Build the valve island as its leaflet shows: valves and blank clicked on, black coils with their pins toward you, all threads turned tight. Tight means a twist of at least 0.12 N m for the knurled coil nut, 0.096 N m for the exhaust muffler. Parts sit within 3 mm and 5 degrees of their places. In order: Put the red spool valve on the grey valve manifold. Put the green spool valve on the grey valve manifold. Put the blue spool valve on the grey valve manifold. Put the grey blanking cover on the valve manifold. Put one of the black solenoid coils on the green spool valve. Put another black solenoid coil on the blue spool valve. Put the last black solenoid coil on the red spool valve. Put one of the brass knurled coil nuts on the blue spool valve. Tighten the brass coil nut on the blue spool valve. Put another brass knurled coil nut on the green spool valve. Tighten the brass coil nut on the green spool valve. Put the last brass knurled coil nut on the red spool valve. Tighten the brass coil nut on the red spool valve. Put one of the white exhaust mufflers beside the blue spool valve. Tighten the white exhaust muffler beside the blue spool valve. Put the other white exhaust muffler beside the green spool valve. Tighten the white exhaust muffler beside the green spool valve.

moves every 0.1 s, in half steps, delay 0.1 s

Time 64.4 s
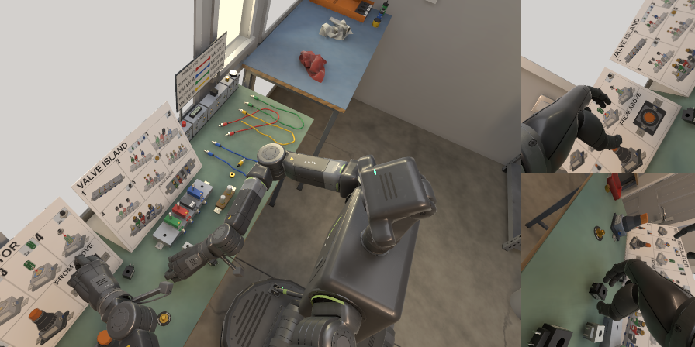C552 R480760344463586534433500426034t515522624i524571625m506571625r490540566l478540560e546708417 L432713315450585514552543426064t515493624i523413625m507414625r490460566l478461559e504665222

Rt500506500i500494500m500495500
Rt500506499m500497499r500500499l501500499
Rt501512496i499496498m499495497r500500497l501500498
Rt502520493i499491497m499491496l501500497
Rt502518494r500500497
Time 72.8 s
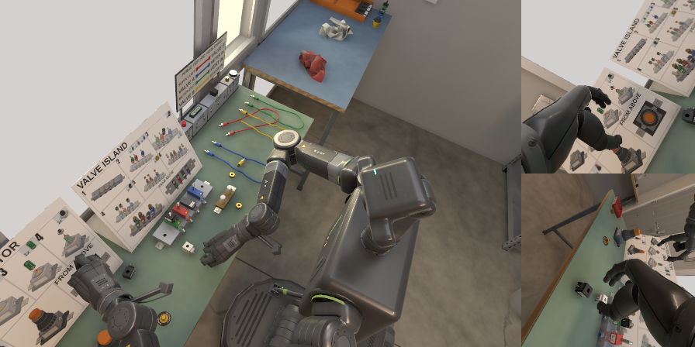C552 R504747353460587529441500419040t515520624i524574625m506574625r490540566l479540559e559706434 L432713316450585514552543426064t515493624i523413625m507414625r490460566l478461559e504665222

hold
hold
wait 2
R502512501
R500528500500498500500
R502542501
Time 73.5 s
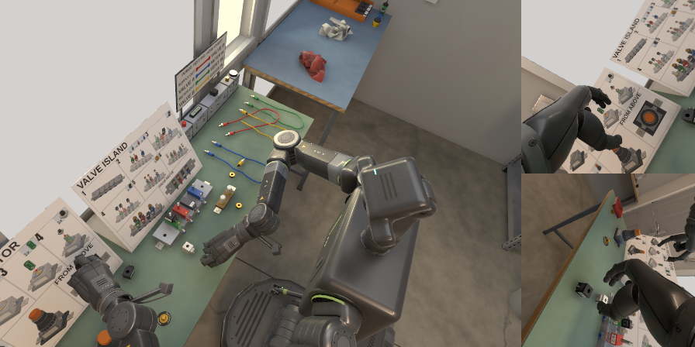C552 R504749353460587529441500419040t515520624i524574625m506574625r490540566l479540559e559708434 L432713315450585514552543426064t515493624i523413625m507414625r490460566l478461559e504665222

R502544501
R501542503
R502534501t500502500i500498500m500497500
R502526501t500508500i500493500m500492500
R502518501t500511500i500489500m500488500
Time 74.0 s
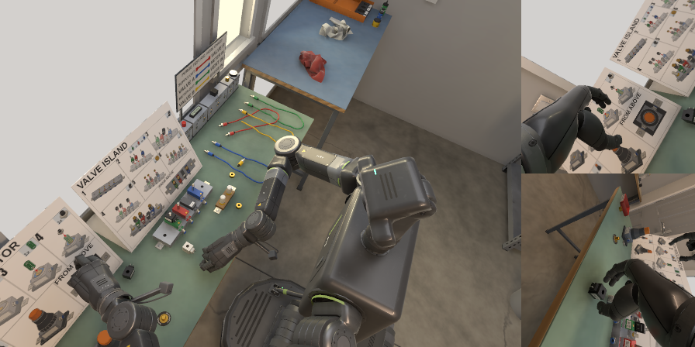C552 R504759353459587529442500419035t515522624i524572625m506571625r490540566l479540559e562713433 L432713315450585514552543426064t515493624i523413625m507414625r490460566l478461559e504665222

Rt500510500i500489500m500490500
Rt500502500i500496500
Rt500501500m500498499
Rt501510497i499497498m499495497r500500498l500500499
Rt502519494i499493498m499492496r500500497l500500497
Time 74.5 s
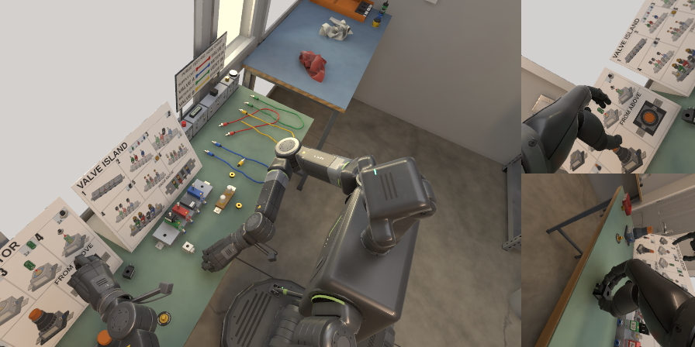C552 R504761353459587529442500419022t515527624i524564625m507563626r490540566l479540559e563714433 L432713315450585514552543426064t515493624i523413625m507414625r490460566l478461559e504665222

Rt502521493i499492497m499491496
Ri499491498m500490497r500500497
Ri499490497m500490496r500500497l501501498
Rl501501498
Rr500500497l501501498
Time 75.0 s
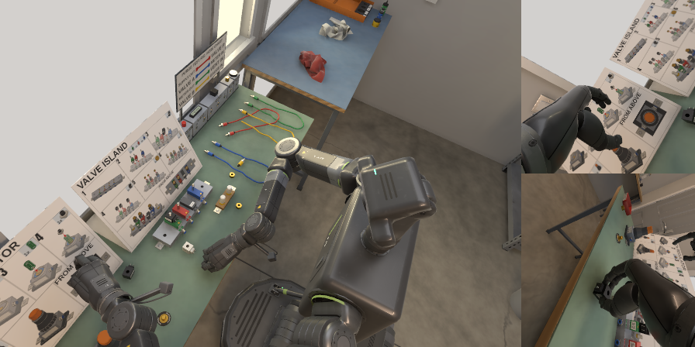C552 R504761353459587529442500419019t515530624i524564625m506563625r490540561l479540555e563714433 L432713315450585514552543426064t515493624i523413625m507414625r490460566l478461559e504665222

Rl500500498
R502492501r500501497l500500498
R502478501
R502464501r500501498l500501498e487476506
R502454504
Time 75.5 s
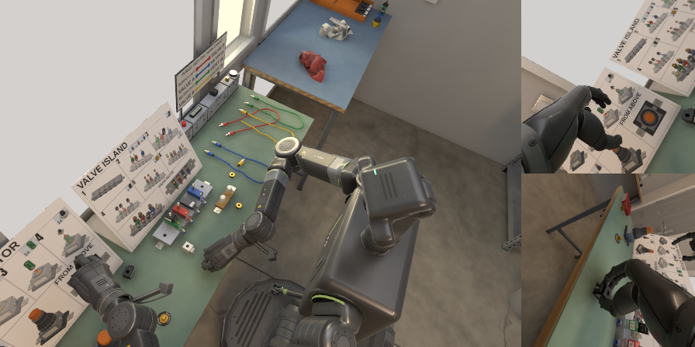C552 R504758353459587529442500419019t515530624i524564625m506563625r490541558l479541553e562712434 L432713315450585514552543426064t515493624i523413625m507414625r490460566l478461559e504665222

R500442507500498500500
R497432515r500501499
R491422532494496501500
R484414554486492503500
R476418582475488505500r499501499
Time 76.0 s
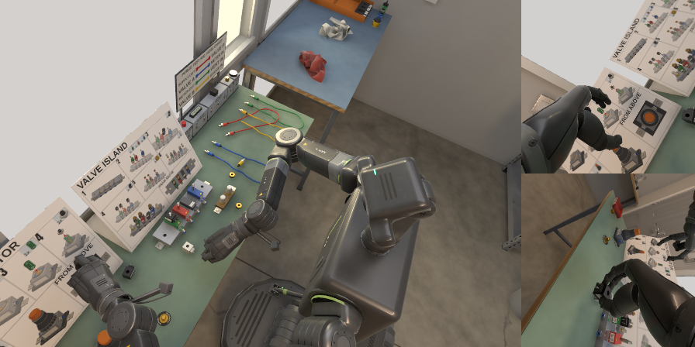C552 R502743357458587526444498417019t515530624i524564625m506563625r490542556l478542551e563701441 L432713315450585514552543426064t515493624i523413625m507414625r490460566l478461559e504665222

R470436602467484507500
R464456618468484508500e604436572
R457474625480486509500e578436548
R453486624497490505500
R453494620514494500500
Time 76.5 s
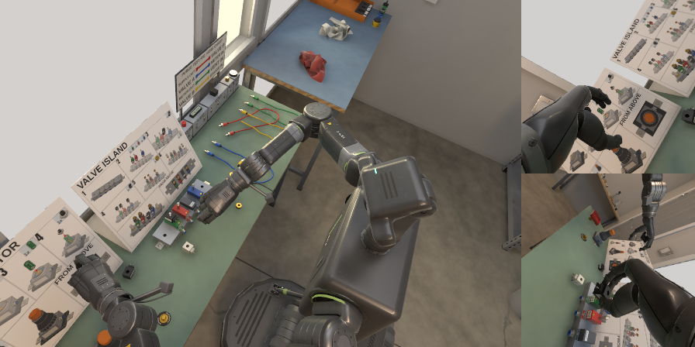C552 R493731383451587502455478413019t515530624i524564625m506563625r490542556l478542551e584686456 L432712316449585514552543426064t515493624i523413625m507414625r490460566l478461559e504665222

R459496607524498496500
R467498595530500493500
R473502578528500494500
R479506562519500496500
R486516543511500498500
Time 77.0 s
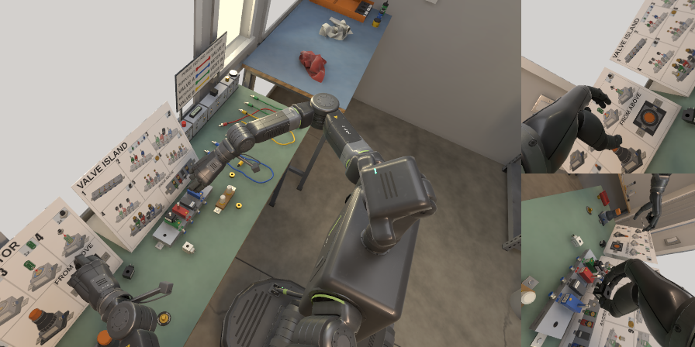C552 R483731410455587520456498410019t515530624i524564625m506563625r490542556l478542551e583681456 L432713315450585514552543426064t515493624i523413625m507414625r490460566l478461559e504665222

R494524520
R500524507
hold
hold
hold
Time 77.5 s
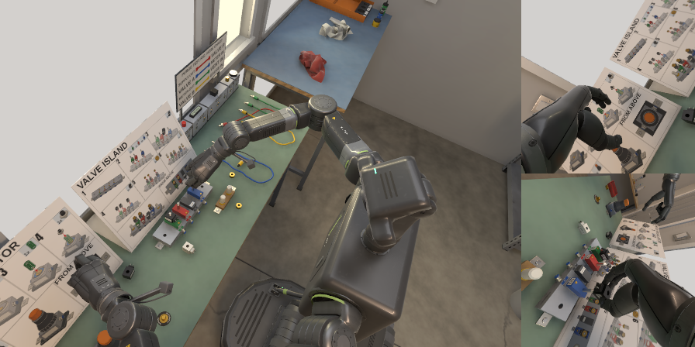C552 R482735412455587522456500410019t515530624i524564625m506563625r490542556l478542551e582682456 L432713315450585514552543426064t515493624i523413625m507414625r490460566l478461559e504665222

hold
R503498499
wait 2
R503506499500498500500
R501512498
R501516498500498500500
R503514499
hold
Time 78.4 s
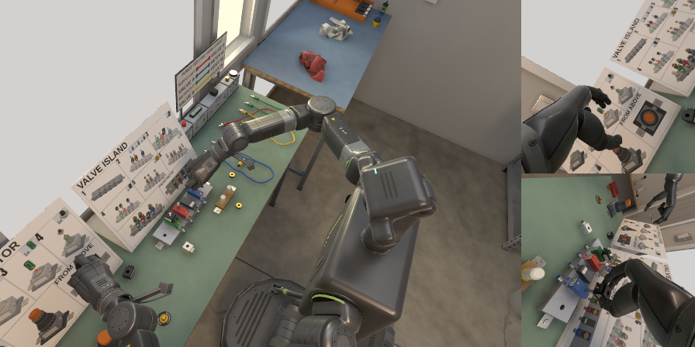C552 R482738412455587521457500410019t515530624i524564625m506563625r490542556l478542551e582684456 L432713315450585514552543426064t515493624i523413625m507414625r490460566l478461559e504665222

hold
hold
R503510499
R503520499e498504499
R503528499e497506498
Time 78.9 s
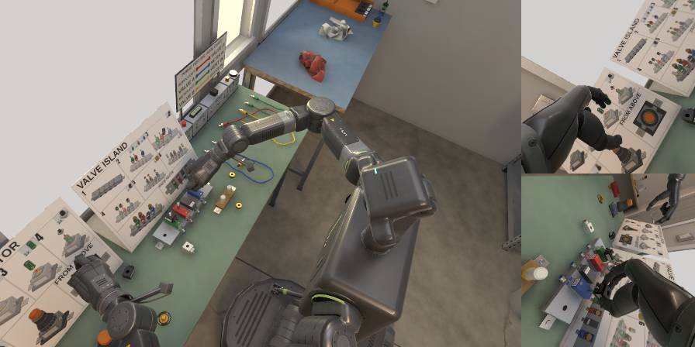C552 R482741412455587521457500410019t515530624i524564625m506563625r490542556l478542551e582685456 L432713315450585514552543426064t515493624i523413625m507414625r490460566l478461559e504665222

R503526499
R503522499
R503516499
R502508501
hold
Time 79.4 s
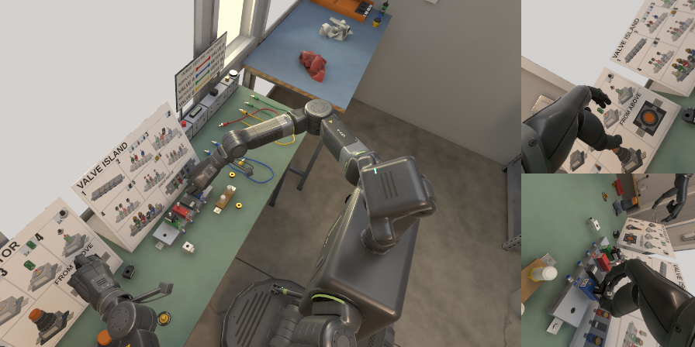C552 R482746412455587521457500410019t515530624i524564625m506563625r490542556l478542551e581687455 L432713315450585514552543426064t515493624i523413625m507414625r490460566l478461559e504665222

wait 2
Rt500510497i499495498m500495498 Lt500493500i500506500m500505500
Rt499500500i500499500m500499500 Lt500488500i500511500m500511500
Rt500499500i500501500m500501500 Lt500494500i500502500m500502500
Rt500499500i500502500m500502500 Lt501479497i500509499m500509498r500499498l501499499
Rt500499500i500503500m500503500 Lt500498500i500504500m500503500r500499500l501500500
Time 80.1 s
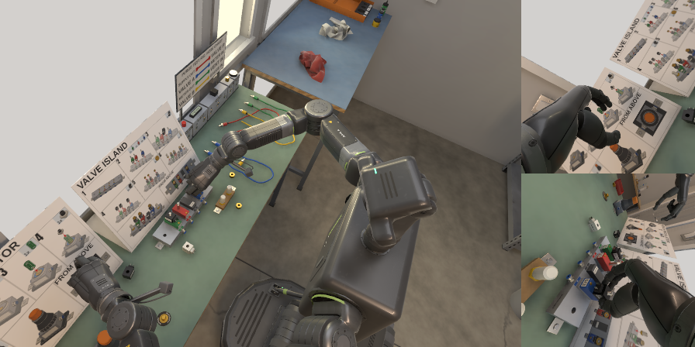C552 R482746412455587521457500410022t515527624i524564625m507564625r490542556l478542551e581687455 L432713315450585514552543426049t515484624i523420625m507420625r490460566l478461559e504665222

Rt500498500i500503500 Lt500499501m500504501
Ri500502500m500502500 Lt500493500i500505500m500504500r500501500
Rm500502500r500499502l500499502 Lt502473492i499513497m499512496r500500497l500500498
R503490499i500501500m500502500r500499504 L504494505501496498500t500503500i501500500m500501500r500501500l500500501
R503478499r500498507l501498505 L507486512503492492500t499512502i501495501r500500501l500500501
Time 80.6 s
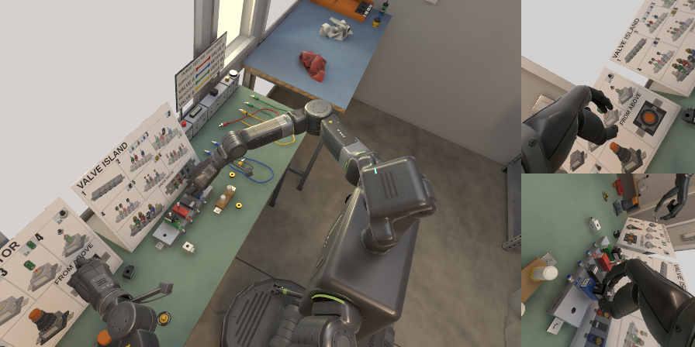C552 R482746412455587521457500410027t515525624i524568625m507568625r490542557l478541552e581687455 L432713315450585514552543426015t516463621i523433624m506432623r490460564l479461558e504665222

R506460506r500499506l500499503 L515482529506480483500
R508442517r500500504 L522484550513464473500m500497501
R516442541501500503500r500500502l500500502 L526494567515452462500
R528460571500500504500r500500502 L525502571509448456500
R537482593r500500502 L524522566502450453500e446458601
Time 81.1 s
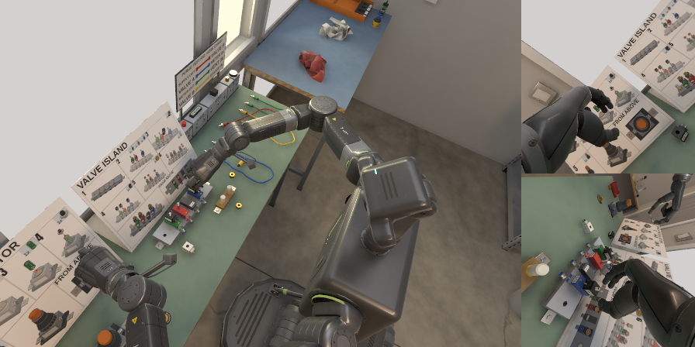C552 R484736417454586522457500410028t515525624i524568625m507569626r490540564l478540557e587683458 L436711326466594511578534447040t515480625i524426626m506426626r490460566l479461560e494659236

R539494602502500501500r500500502l501500502e558498516 L523552560495454452500e448470609
R536504592e547498512 L517580547493462460500e456496600
R528512578504502500500 L512600534492472471500e464522581
R521522552 L505602518496484483500e474536555
R511524526 L505590508498492492500e482536536
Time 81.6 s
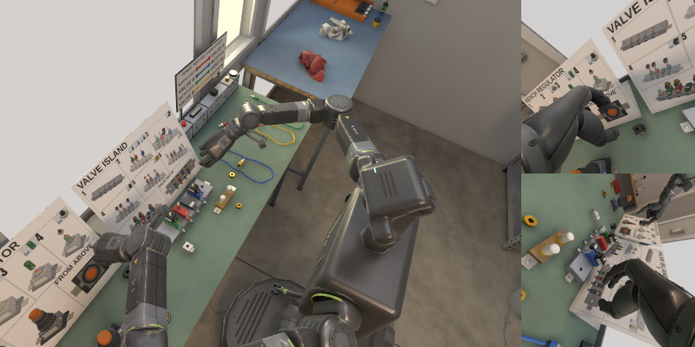C552 R492736440453585523457501410028t515525624i524568625m507569626r490540566l479540559e599684460 L441729338497600500597503476040t515480625i524426626m506426626r490460566l479461560e484660258

R506520509 L503570502499496497500
L503550499
L501532498
L501526498
L501520498
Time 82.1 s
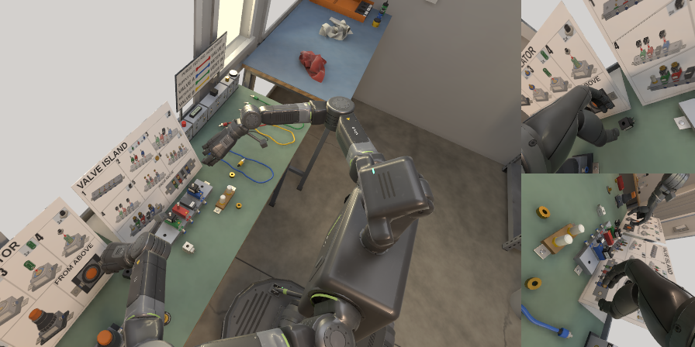C552 R493740442453585524457501410028t515525624i524568625m507569626r490540566l479540559e599685460 L442745339500600500598500479040t515480625i524426626m506426626r490460566l479461560e483666261

L501510498500500500500
hold
R501498498
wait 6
R499498497 L499498497
hold
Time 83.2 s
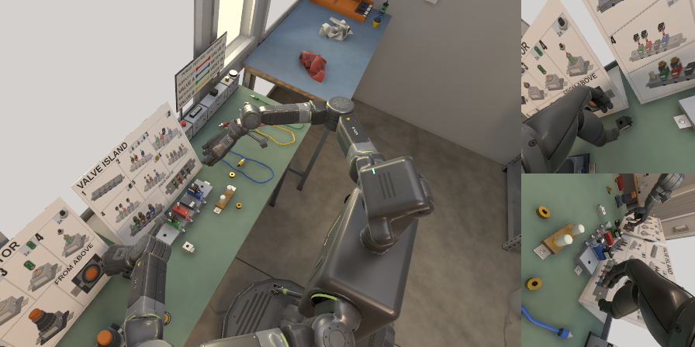C552 R493740442453585524457501410028t515525624i524568625m507569626r490540566l479540559e599685460 L442746338500600500598500479040t515480625i524426626m506426626r490460566l479461560e482667262

hold
hold
L500512496
L500528496
L499542497
L500544500502502501500e496522514
